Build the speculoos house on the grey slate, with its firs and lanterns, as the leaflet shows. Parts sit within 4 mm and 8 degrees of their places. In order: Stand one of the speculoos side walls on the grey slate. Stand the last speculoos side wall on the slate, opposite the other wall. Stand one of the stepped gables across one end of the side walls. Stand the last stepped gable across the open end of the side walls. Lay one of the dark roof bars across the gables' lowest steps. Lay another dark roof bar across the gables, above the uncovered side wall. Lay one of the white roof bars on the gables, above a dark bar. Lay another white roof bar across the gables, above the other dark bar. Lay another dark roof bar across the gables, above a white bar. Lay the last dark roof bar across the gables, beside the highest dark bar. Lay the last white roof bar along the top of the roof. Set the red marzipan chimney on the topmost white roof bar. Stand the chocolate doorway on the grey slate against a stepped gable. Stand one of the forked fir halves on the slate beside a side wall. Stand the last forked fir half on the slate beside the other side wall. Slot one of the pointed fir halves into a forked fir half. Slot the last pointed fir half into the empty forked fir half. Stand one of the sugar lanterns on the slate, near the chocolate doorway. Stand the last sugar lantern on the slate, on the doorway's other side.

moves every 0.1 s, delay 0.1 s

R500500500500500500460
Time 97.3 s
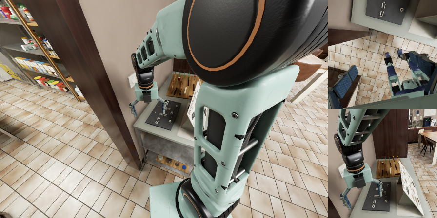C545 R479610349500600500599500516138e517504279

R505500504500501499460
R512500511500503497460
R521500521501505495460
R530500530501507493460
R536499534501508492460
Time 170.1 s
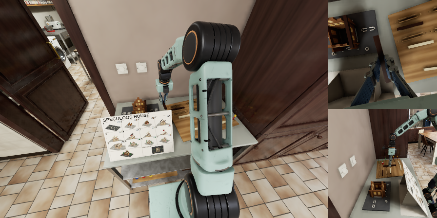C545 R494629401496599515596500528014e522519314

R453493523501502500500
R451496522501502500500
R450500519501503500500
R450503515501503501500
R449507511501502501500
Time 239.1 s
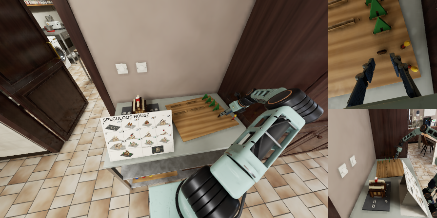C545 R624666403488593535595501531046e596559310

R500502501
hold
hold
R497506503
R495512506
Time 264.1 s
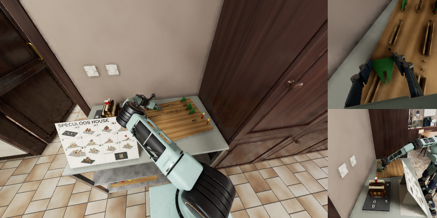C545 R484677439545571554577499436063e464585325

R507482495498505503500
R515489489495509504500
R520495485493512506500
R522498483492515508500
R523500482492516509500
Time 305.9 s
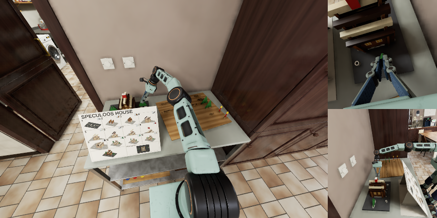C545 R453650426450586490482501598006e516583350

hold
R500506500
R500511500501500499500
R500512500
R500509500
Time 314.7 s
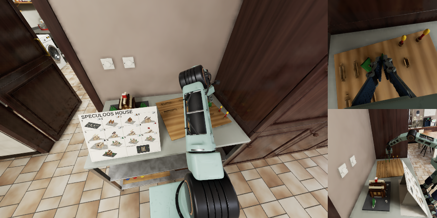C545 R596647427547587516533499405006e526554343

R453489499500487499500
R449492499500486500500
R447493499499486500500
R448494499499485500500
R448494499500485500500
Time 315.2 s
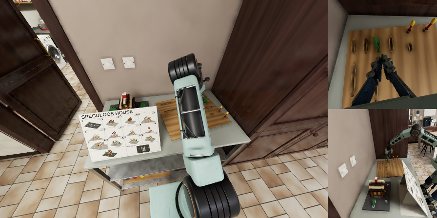C545 R571642427543586526554499416006e514541335

R448493499500485501500
R448493500499486501500
R448494499499486500500
R448494499500485500500
R447493499500485501500
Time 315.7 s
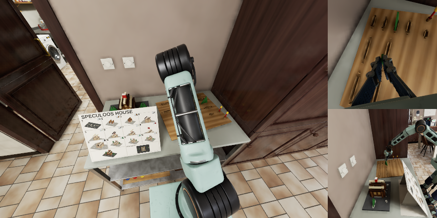C545 R543638426534587537575499434006e505533326

R448493499500485501500
R448494500500485500500
R448494499500485500500e496494491
R447494499500485501500
R449493499500485501500
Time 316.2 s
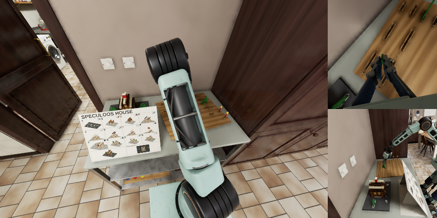C545 R514634426522587545591499458006e500528319

R447493499500485500500
R447493499500485500500
R447494499500485501500
R448493499499485501500
R447493499500485500500
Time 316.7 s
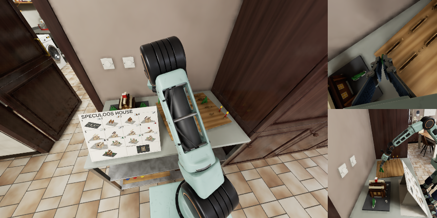C545 R486631425508587549599500485006e497527316

R447494499500485500500
R450495498500485500500
R458497499500488501500
R466500499500490501500
R478504500500493501500
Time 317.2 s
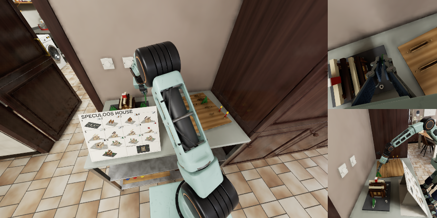C545 R459628424495587549599499511006e494529317

R490506500
hold
hold
R500500500
hold
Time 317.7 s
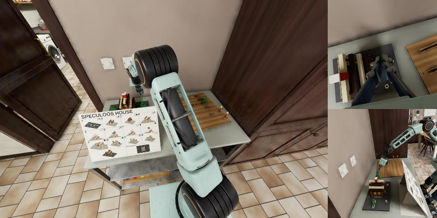C545 R453630424491587548598500517006e493531318

hold
R501505501502500499500
R501510501
R501514501502500499500
R500515500
R500518500
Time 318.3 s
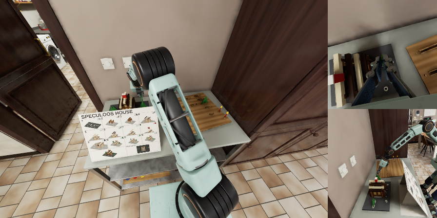C545 R453634424492586551598499517006e491532318

R500519500
R500519500
R500516500
R500517499
R500518500
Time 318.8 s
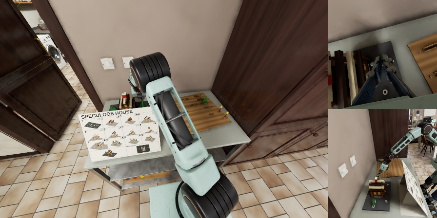C545 R453644425492586551599498517006e489536321

R500515500
R500510500
R500505500
hold
hold
R500503500500500500514
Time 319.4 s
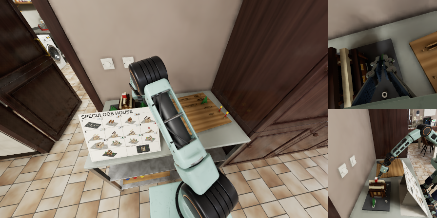C545 R453649425492586551598498517006e487539323

hold
R500502500
hold
R501495497
R501486492
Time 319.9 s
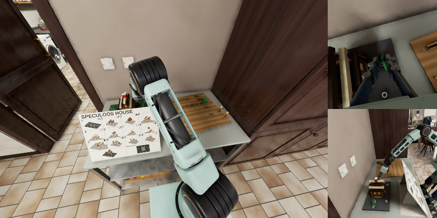C545 R453650424492586551598498517020e487539322

R506479492500502500500
R514478497499504500500
R525483503499508500507
R536488505500513500500
R545494505500516500500
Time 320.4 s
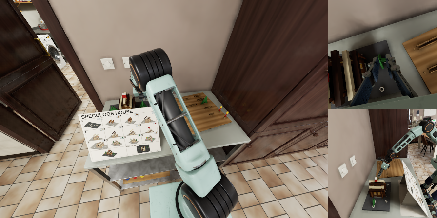C545 R459640423495586551599499511021e490533318

R551497507499518500500
R556499508499519500500
R557500508500519500500
R556500508500519500500
R557500508500519500500
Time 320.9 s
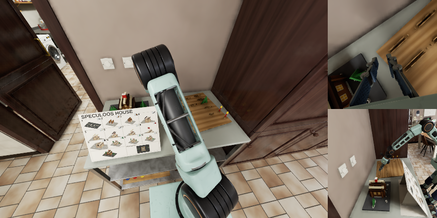C545 R487638426512586549598499478027e492532318

R555500508500518500500
R557500507500518499500
R556500507500517499500
R556500507500517500500
R557500508500518500500
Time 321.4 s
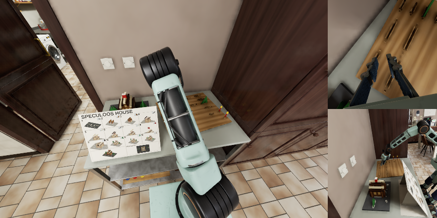C545 R517638430528586542585499447027e496535324

R555500508500517500500
R555500507500517500500
R556500507500516500500
R555500507500516500500
R556500507500516500500
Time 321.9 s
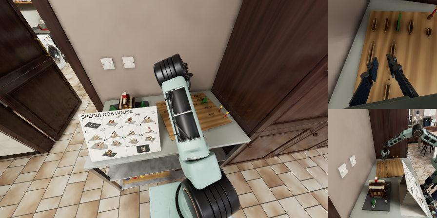C545 R548638434539587531563499422027e505543333

R555500507500515500500
R555501507500515500500
R549502507501514500500
R541504506501511499500
R528505504501507499500
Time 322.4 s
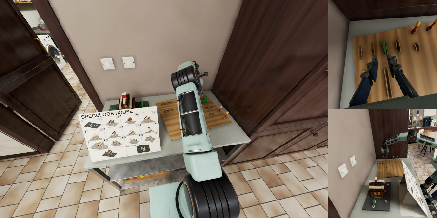C545 R577639438546587518538499407027e520557344

R517506503500503500500
R508504502500501500500
hold
hold
hold
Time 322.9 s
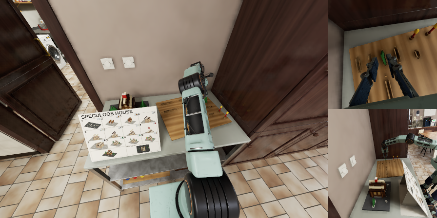C545 R586641440547587515531499405027e527564347

hold
R504507502
R508514503501499500500
R510520503
R510518503
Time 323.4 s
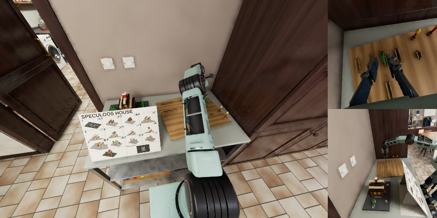C545 R588644440547587515532500405027e528565347

R508514503
R505509502
R502504501
hold
hold
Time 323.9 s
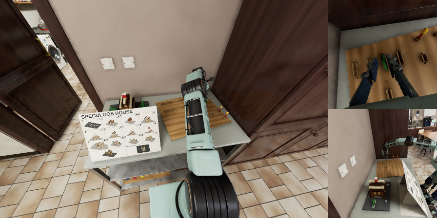C545 R591651441547587516532500405027e531571349

R500499500500500500472
hold
hold
hold
hold
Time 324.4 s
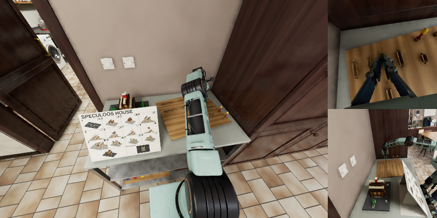C545 R591650441547587516532500405007e531571349

hold
hold
hold
R500491500
R500479500
R499464499
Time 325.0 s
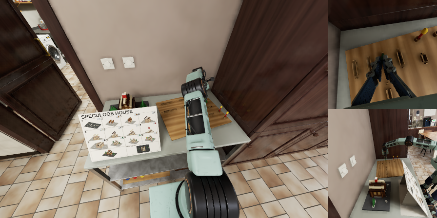C545 R591649441547587516532500405006e531570349

R497455497499499500500
R492449494499498500500
R488448491500497499500
R483448487500496499500
R477451483499495500500
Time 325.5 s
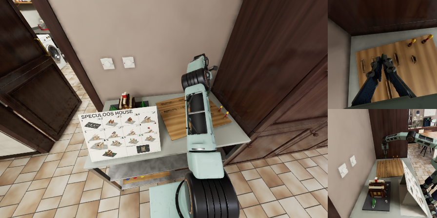C545 R588625439547587517535500406006e528555344

R472457479499494500500
R467462475499492500500
R463468472499491500500
R461474470499491501500
R459479469499491501500
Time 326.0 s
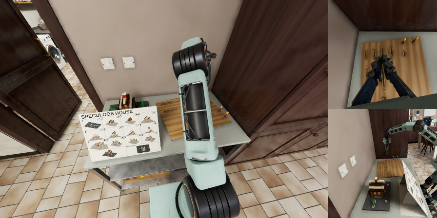C545 R572603427544586524548500412006e517531327

R458483468499491500500
R457488467499490500500
R456492467499490500500
R455494467499490500500
R455495469499491501500
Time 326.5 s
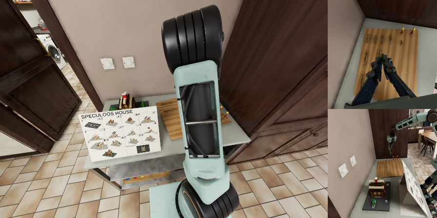C545 R549595409539586532564500423006e510514302

R453496471499491501500
R450497473499490500500
R448497476499490500500
R448498479499491500500
R447499483499491501500
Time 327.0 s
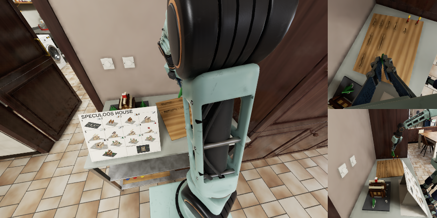C545 R523592394532586538577500436006e512506284

R445500486499490501500
R444500490500490500500
R443500493500490500500
R444501497500490500500
R444502501500490501500
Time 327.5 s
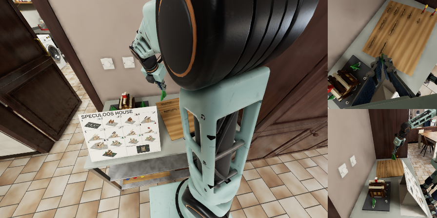C545 R494592387525587543587499451006e509506280

R444503504500490501500
R444503507500490501500
R444503510500490500500
R444504512500490500500
R445505515500489501500
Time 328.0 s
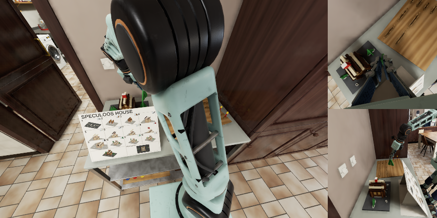C545 R463593389517587546595499467006e497510285

R446505518501489501500
R447506519501489501500
R448508519501489501500
R449509519501489501500
R449511519501489501500
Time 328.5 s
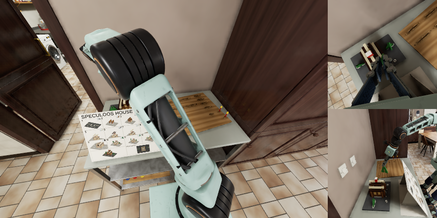C545 R434597399507587548599499487006e483522297

R449515519501489501500
R451519519501490501500
R453523518501490501500
R455529517501490500500
R462535515501492500500
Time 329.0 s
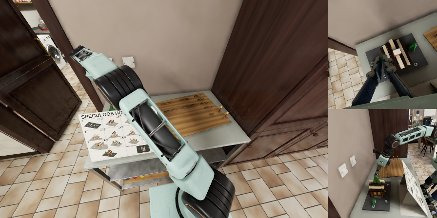C545 R406606408498587549600499506006e469544311

R469539512501493501500
R478539509501495501500
R487535506501497501500
R494526503
R498515501
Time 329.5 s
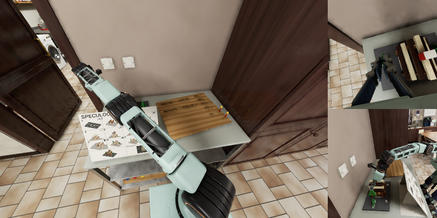C545 R392626413492587549599499517006e462571319

R500507500
hold
hold
R500505500
R500511500500499501500
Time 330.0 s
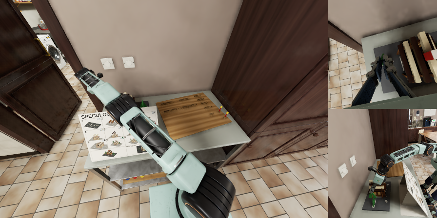C545 R391630413492587549599500517006e461571319

R500515500
R500514499
R500517499
R500519500
R500517500
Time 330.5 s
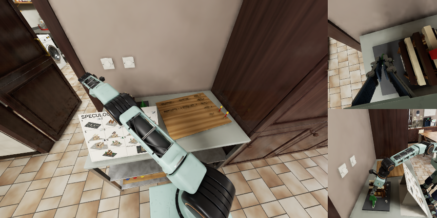C545 R392638413491587549598501518006e461569318

R500515500
R500515500
R500518500
R499516500
R500510500
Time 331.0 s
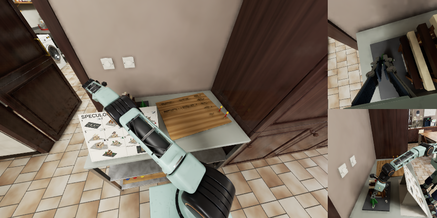C545 R392647413491587549598501518006e461572319

R500504500
hold
hold
R500500500500500500514
hold
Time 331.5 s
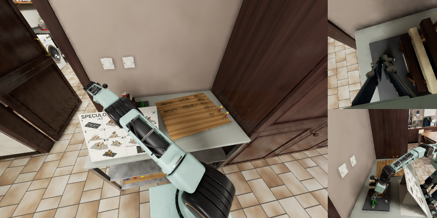C545 R391650413491587549598501518006e460574319

hold
hold
R500499499
R501490494
R503478490500500500512
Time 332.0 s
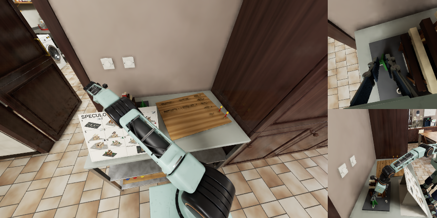C545 R392649413491587549598501518020e460573319

R508463490
R516455493499501500500
R528455492497501499500
R538463488496501499500
R545471486496501499500
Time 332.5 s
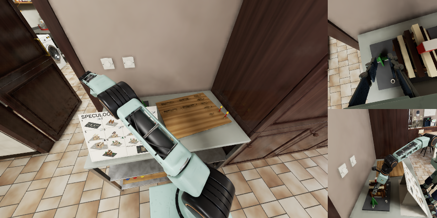C545 R398631408491587548598501517032e465552313

R548477484496501499500
R551482483496501499500
R553486483496501499500
R552490483496501498500
R553492483496502498500
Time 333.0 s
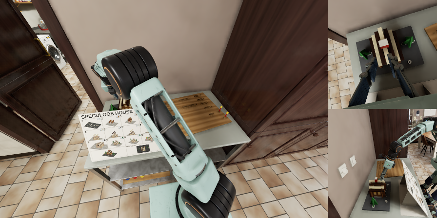C545 R424619400492590543599502516032e482527305

R554494482495502499500
R555495482495501499500
R555496483495501499500
R554497484496501498500
R555498485496501498500
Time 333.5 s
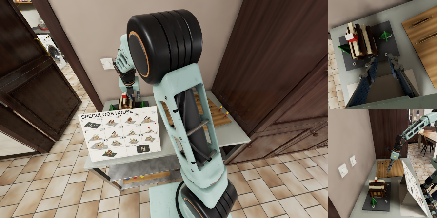C545 R453615390493593537599502514032e500514296

R555498486495502499500
R555499488495502499500
R555500489496501499500
R555501490496501499500
R556502491496501499500
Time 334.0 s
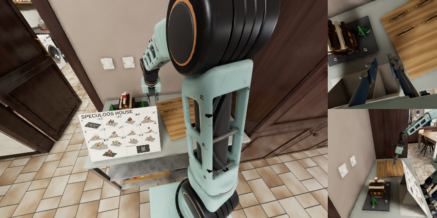C545 R483614383495595531599501512032e514507288

R556503493496501499500
R555504495496501499500
R556505496496501499500
R557506497496502499500
R556507499496502499500
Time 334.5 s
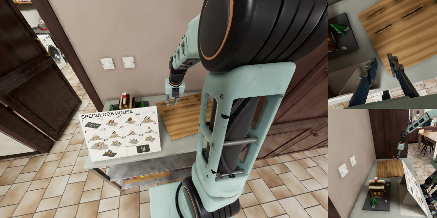C545 R514616379496597524599501510032e522505286

R556508501496501499500
R557509503496501499500
R556509505497501499500
R555511505497501499500
R554512507497501499500
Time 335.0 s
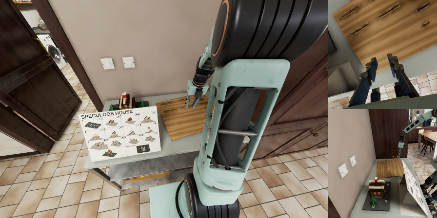C545 R544620380497598517600502508032e528508293

R554513509497501499500
R554514510497501499500
R554515511496501499500
R554515512497502499500
R553515512497502499500e521525529
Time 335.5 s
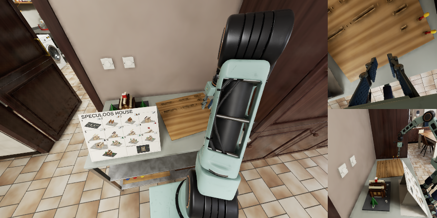C545 R573627385498599511600502507032e539516309

R552514511497501499500
R552514512497501499500
R554515512497501499500
R552515512497501499500
R551515511498501499500
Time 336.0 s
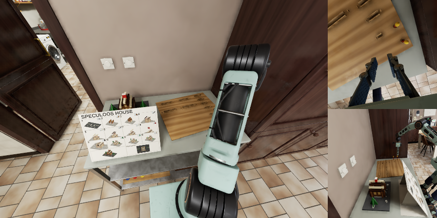C545 R602635391498600504600502504032e553533324

R543515510498501499500
R533514508
R520512505500500499500
R510508502500500499500
R503504501
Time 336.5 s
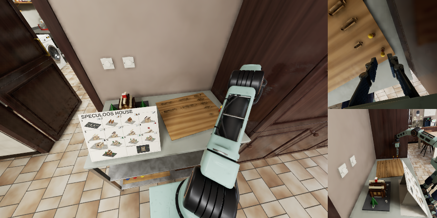C545 R623643396499600500600501503032e568552331

hold
hold
hold
hold
R498507501501500500500
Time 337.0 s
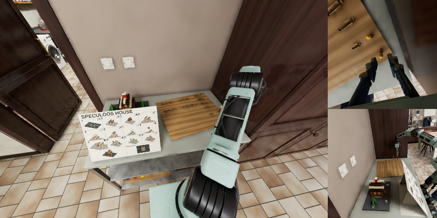C545 R623644396499600499600501503032e568553332

R497515502502500499500
R498520502
R499520502
R500516501
R500511500
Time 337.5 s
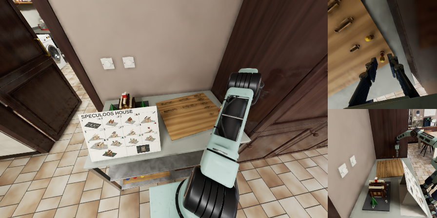C545 R623651397500600501600500503032e568554333

hold
hold
hold
R500500500500500500475
hold
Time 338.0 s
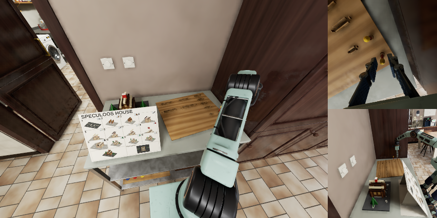C545 R623654397500600501600500503032e568556333

hold
hold
hold
hold
hold
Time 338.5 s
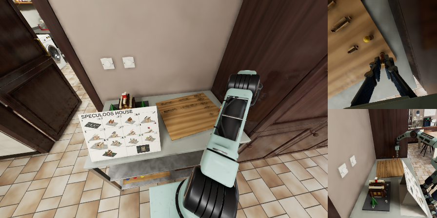C545 R623654397500600501600500503012e568556333

hold
R500491500
R497483500
R484482500500501500500
R468488500
R455492501499501500500
